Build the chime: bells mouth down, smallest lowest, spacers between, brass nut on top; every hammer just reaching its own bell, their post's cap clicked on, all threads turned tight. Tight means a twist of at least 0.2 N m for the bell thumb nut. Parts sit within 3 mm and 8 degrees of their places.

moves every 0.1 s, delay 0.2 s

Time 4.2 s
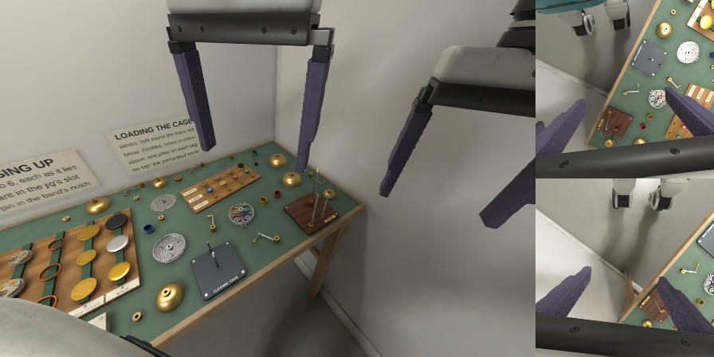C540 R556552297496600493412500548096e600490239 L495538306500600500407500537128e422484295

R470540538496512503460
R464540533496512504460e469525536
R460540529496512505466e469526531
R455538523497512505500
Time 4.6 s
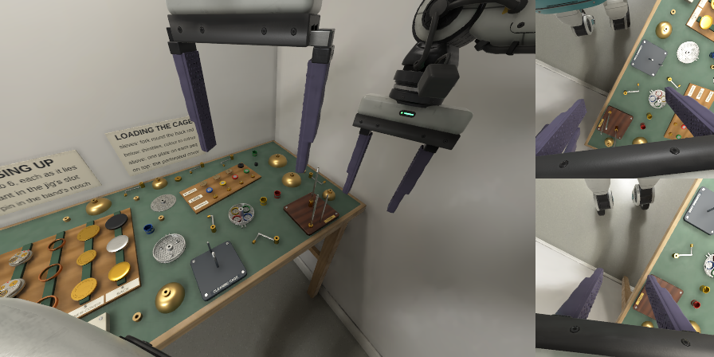C540 R546569315490599486422501562058e589500259 L495538306500600500407500537128e422484295

R451538517497512505500
R448536511497511505500
R448536506498510504500
R455541503498509504500
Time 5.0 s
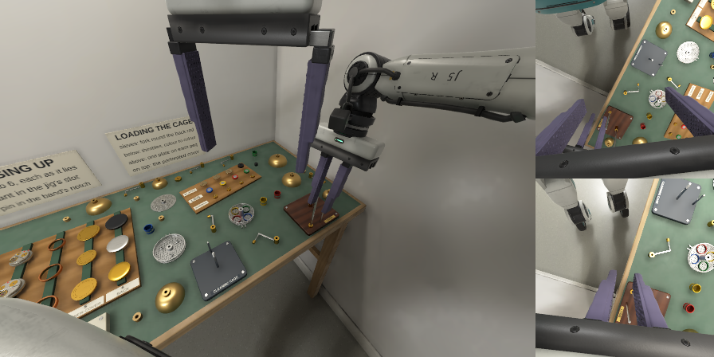C540 R527587325480596482434501575024e575513271 L495538306500600500407500537128e422484295

R466545502499507503500
R481540501500504502500e490521506
R493529501e495513503
R499515500
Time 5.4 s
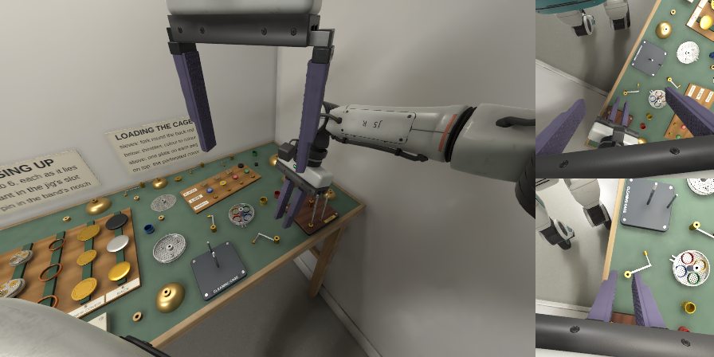C540 R507607327473594481445501583024e564527278 L495538306500600500407500537128e422484295

hold
R500500500
hold
R500501501
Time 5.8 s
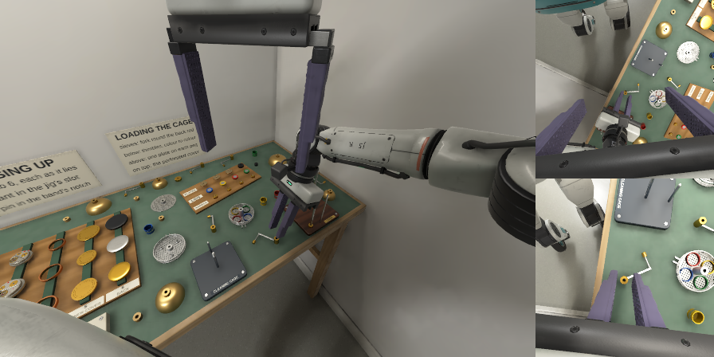C540 R506613327472594482445500584024e564529278 L495538306500600500407500537128e422484295

R500510500
R500519500
R500523501
R500521501
